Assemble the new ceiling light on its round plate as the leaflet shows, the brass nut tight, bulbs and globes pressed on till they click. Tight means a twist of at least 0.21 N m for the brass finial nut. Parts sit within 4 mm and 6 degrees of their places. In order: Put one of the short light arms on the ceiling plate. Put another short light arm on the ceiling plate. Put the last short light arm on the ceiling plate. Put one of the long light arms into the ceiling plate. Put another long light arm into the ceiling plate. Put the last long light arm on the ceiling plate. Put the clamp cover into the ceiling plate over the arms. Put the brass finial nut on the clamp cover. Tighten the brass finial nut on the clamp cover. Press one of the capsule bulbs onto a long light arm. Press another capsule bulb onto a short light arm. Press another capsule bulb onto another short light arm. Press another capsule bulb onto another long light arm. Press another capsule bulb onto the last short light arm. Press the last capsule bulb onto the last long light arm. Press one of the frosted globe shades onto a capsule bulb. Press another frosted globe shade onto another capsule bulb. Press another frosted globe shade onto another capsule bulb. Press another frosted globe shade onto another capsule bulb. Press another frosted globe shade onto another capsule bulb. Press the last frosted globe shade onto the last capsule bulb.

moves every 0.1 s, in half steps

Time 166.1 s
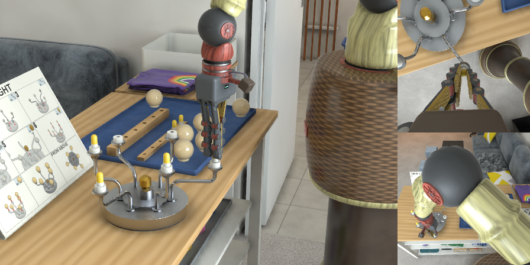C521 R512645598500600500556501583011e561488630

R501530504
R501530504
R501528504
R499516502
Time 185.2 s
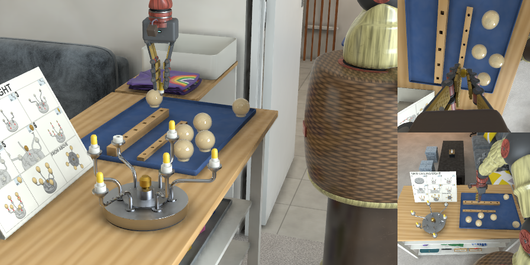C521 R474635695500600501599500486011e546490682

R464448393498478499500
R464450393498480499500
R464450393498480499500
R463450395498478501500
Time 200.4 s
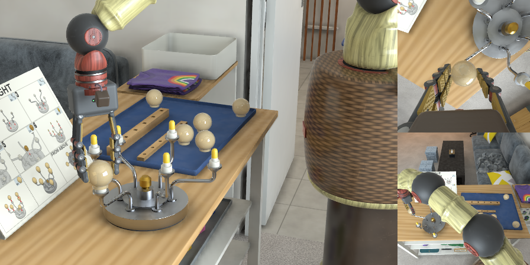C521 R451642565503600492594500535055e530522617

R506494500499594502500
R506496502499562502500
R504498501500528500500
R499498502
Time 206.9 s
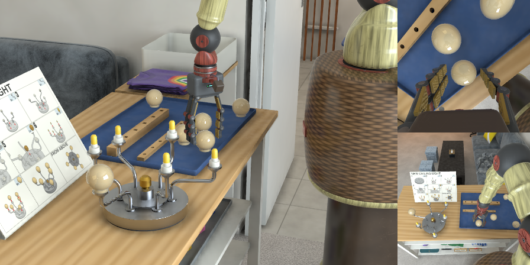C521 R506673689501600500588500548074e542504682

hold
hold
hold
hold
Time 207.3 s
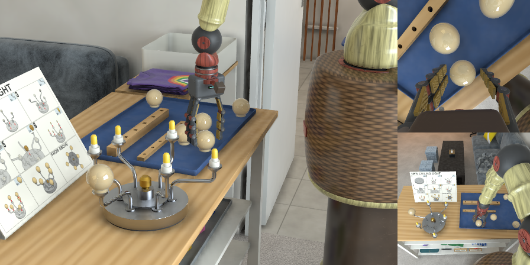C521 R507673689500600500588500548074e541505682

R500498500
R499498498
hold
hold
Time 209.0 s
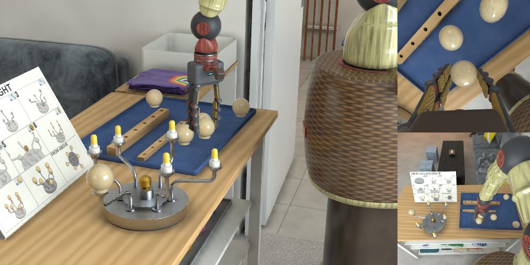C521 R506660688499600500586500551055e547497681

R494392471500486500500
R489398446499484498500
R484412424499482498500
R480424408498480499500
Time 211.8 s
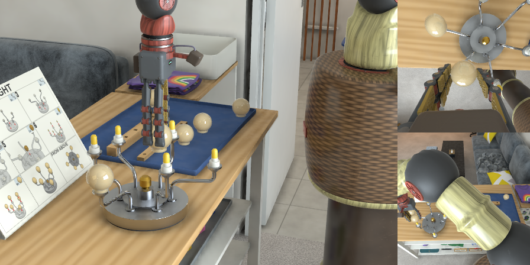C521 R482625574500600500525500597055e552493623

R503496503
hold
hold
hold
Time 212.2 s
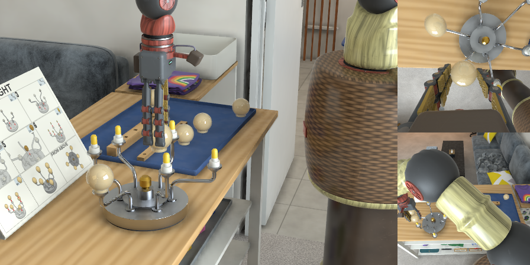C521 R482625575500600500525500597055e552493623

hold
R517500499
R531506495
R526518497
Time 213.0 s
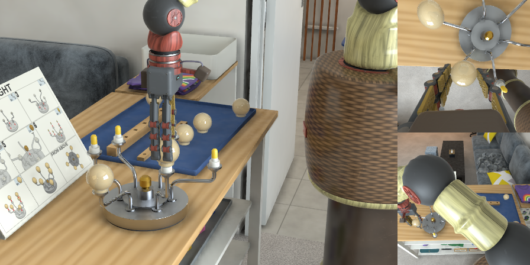C521 R485634574500600500521500598055e552496621

R503506503500460500500
R505500504499432502500
R505500504499410502500
R503498503500402500500
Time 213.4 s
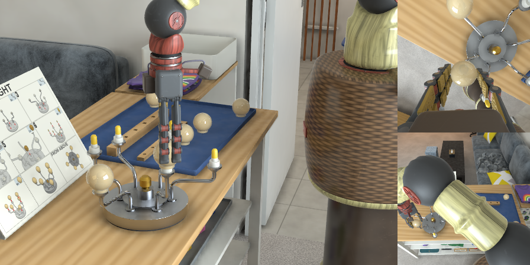C521 R486634574499600500467500594055e551496621

R501498502500406500500
R501500502500438500500
R501500502500474500500
R504498501500492500500
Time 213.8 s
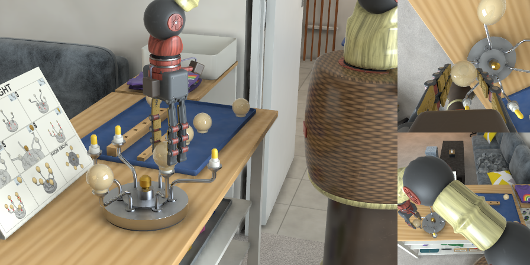C521 R486635574500600500434500575055e551497620

hold
R503496503
hold
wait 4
R503494503
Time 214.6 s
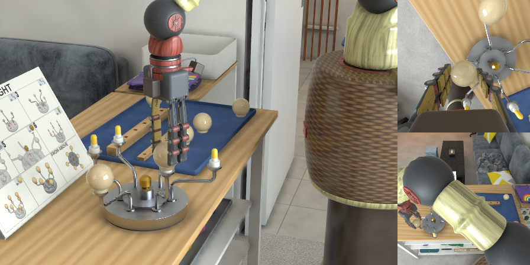C521 R486635574500600500433500575055e551497620

hold
hold
hold
R501504502
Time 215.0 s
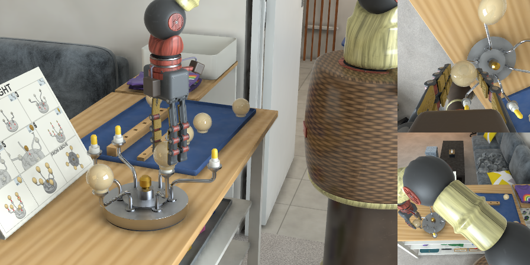C521 R486635574500600500433500575055e551497620

R503512503
R505518504
R505520504
R506526506
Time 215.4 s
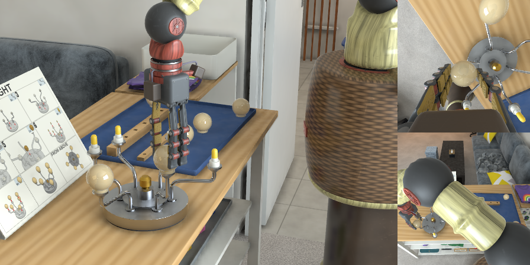C521 R486637574499600500433500575055e550498620

R506532506
hold
R506530508
R506518508
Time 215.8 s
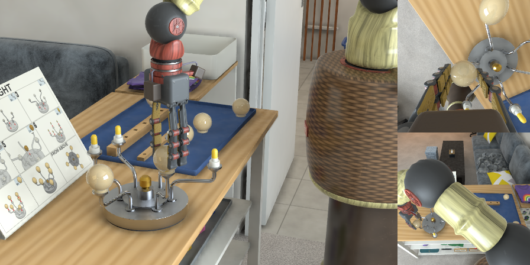C521 R486637574499600499434500575055e550499620

R505506506
R505496506
R503488505
hold
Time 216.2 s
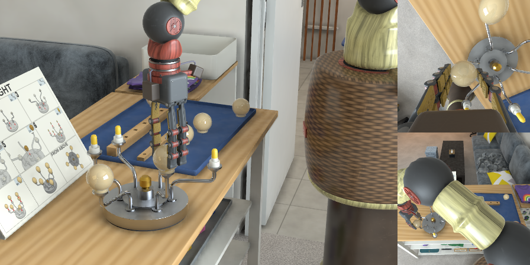C521 R485637574501600499434501575055e550498620

R503488503
hold
R504488501
R504488501502498501519
hold
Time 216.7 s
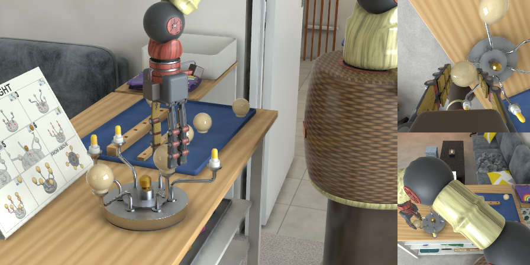C521 R486637574501600499433501574054e550497620

R504490501501500502500
hold
R502486501
R502464501
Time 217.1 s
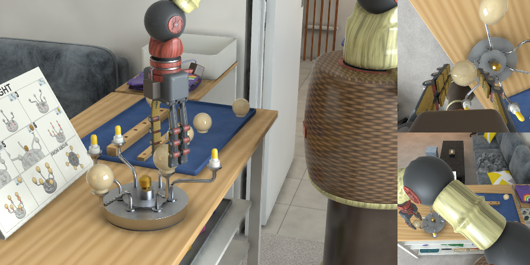C521 R486636574500600499433500574062e551497620

R503446505
R503426511501502498500
R503420524501506498500
R504436556500510500500
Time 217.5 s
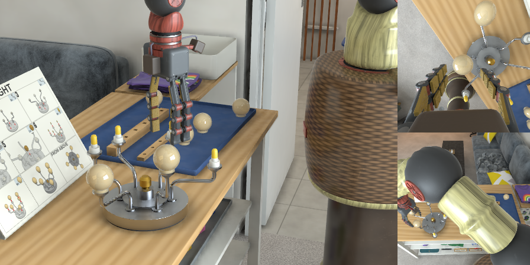C521 R486622576500600500435500576074e556489625

R508464590500512500500
R509494614500516500500
R506512623502518499500
R508522626502522499500
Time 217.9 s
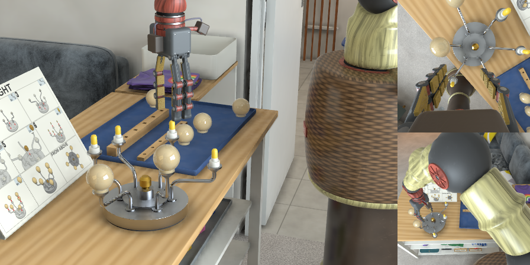C521 R487619598500600499444500583074e559482637

R508524624502524501500
R509524622502524501500
R510524624502526501500
R508524624500526500500
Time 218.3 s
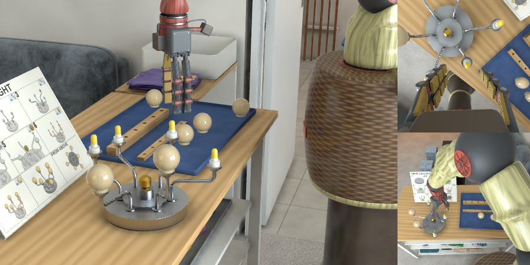C521 R488625625500600500460500592074e559481648

R508524624500526500500
R508524626502528501500
R508526624502528499500
R506526623502526499500
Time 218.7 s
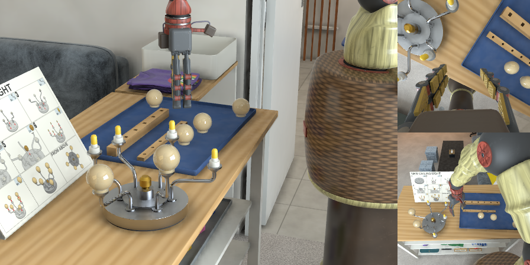C521 R489631652500600499480501598074e557482660

R506524623502526501500
R508526624502524501500
R510530624504524501500
R509538622504522501500
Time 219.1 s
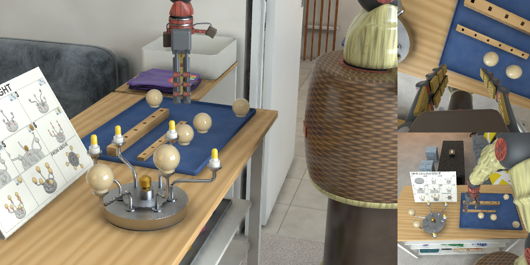C521 R490637679500600499498501600074e554485673

R505548612502520501500
R505568594502518501500
R503582572502514501500
R504574541502508501500
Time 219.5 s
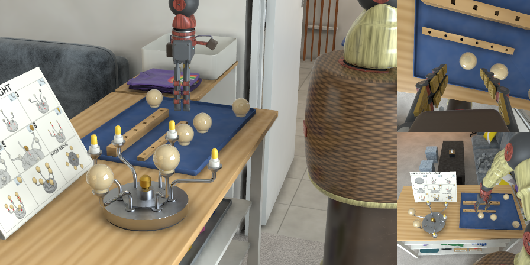C521 R491652700500600499512501599074e546494686

R502556513504504501500
R502528499
hold
hold
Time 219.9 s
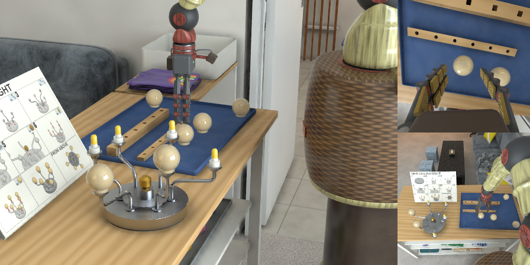C521 R491660702500600500514500599074e543500688

R502498499
hold
hold
R501498498
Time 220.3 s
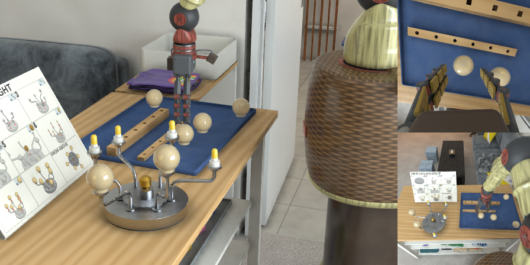C521 R491660702500600500513500599074e543500687

R501498498
R501498498
hold
hold
hold
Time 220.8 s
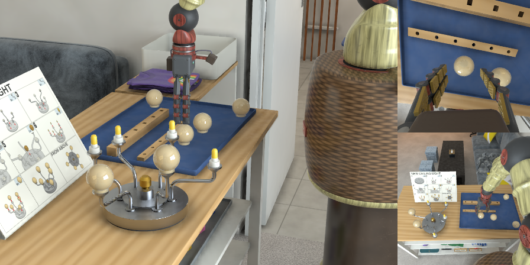C521 R491660701500600500513500599074e542500687

R502524501
R504550501
R504560499
R500550500
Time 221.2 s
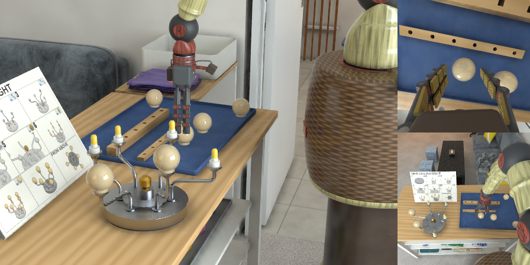C521 R491669701500600500514500599074e538507689

R504528499
R504506499
hold
hold
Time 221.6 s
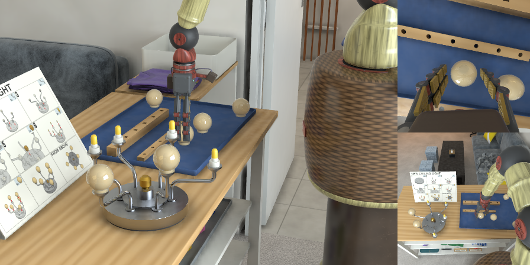C521 R491673701500600500513500599074e536510689

hold
hold
R500498500500500500471
hold
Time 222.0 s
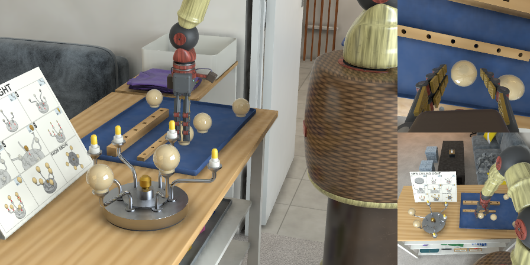C521 R491673701500600500513500599074e536510689

R502498501
hold
hold
hold
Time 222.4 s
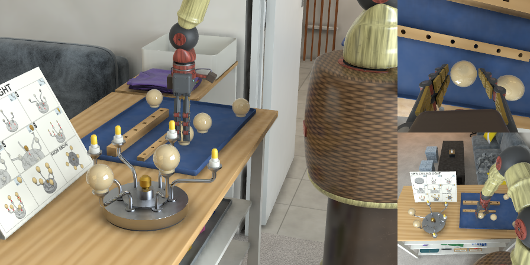C521 R491673701500600500513500599062e536510689

hold
R502494499
R502472499
R500446494500498500500
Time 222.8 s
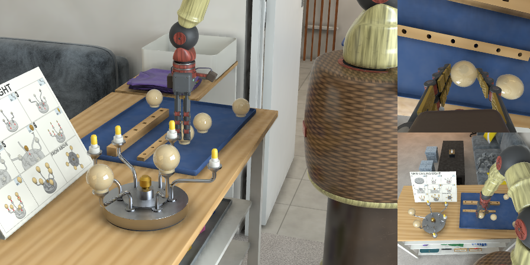C521 R491671701500600500513500599055e537508689

R491418476500494500500
R481404454500492500500
R467406431500488500500
R459420414499486498500
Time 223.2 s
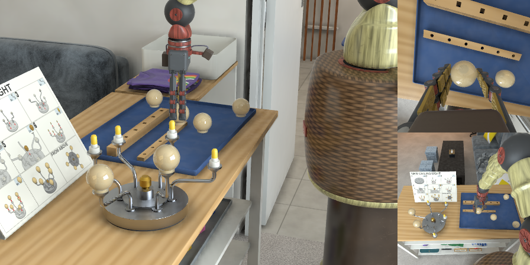C521 R487653692499600501507500600055e544496681

R452434404499484498500
R448440398498482499500
R448444396498480501500
R450446397498480501500
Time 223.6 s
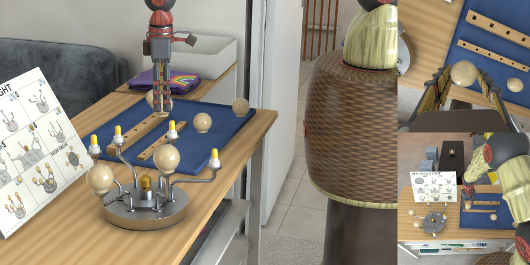C521 R476640671500600501494499600055e545491669

R452446397498480499500
R450448397500480500500
R450448397499480502500
R449448399498480501500
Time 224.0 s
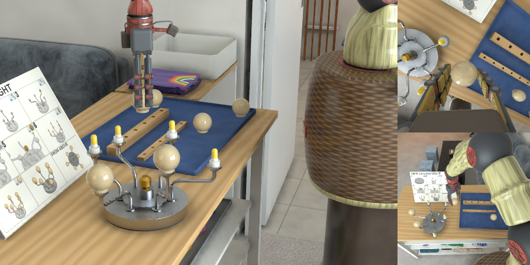C521 R465629647500600501479499598055e544490657

R451446399498480499500
R451446401498480499500
R449450399498480501500
R450456397498482501500
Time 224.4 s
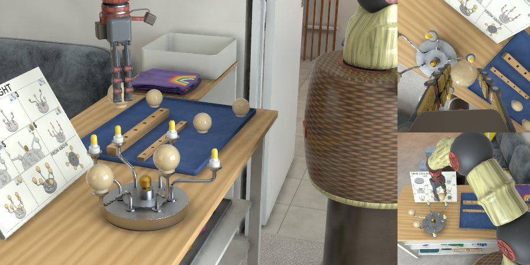C521 R453618625500600501465500593055e540493647

R448466396499484502500
R450482397499486502500
R458512412498488501500
R468540434498490501500
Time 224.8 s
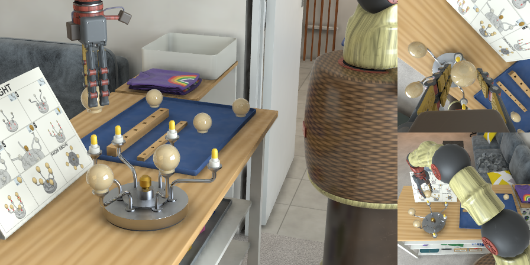C521 R442615602500600501455499589055e533503636

R482552463498494501500
R495548490499496502500
R503526503
hold
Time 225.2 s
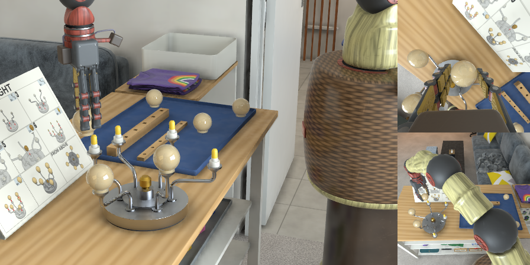C521 R439625597500600501451499587055e529510632

hold
hold
hold
hold
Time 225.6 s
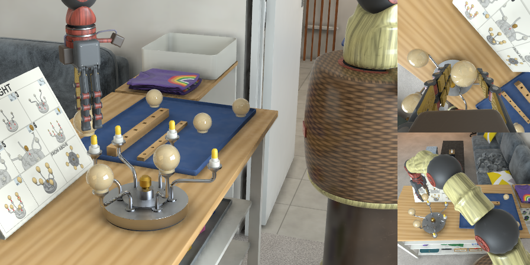C521 R440625597500600501451499587055e529511632

hold
R505494506
hold
hold
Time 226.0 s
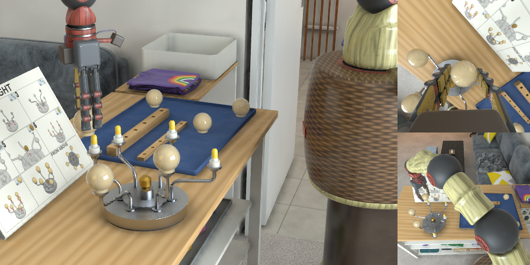C521 R440625597500600501451499587055e529510632

hold
hold
R516502509
R526508516
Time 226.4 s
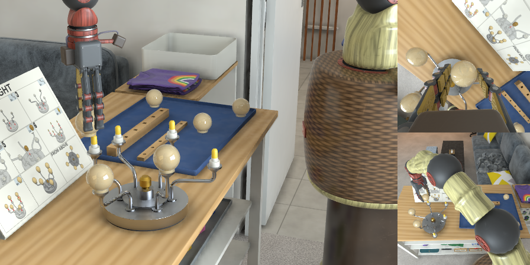C521 R441626598500600501451499587055e530510633

R523516515
R510522507
R503530503
R500528500500504500500
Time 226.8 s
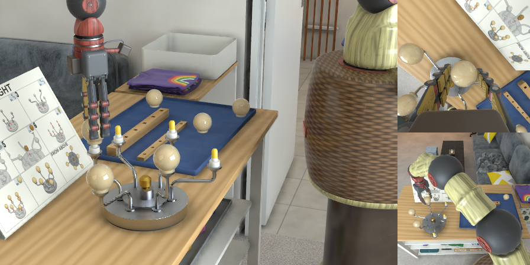C521 R443632599500600501452499588055e530511633

R502518501498520501500
R503506503498540501500
R505498504500566500500
R503498503500590500500
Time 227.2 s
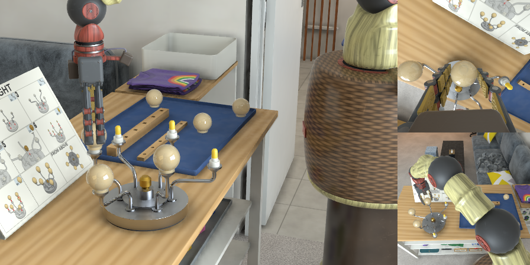C521 R443635599500600500480500598055e529512633

R501498502500600500500
R501498502500594500500
R501498502500562500500
R504500501500526500500
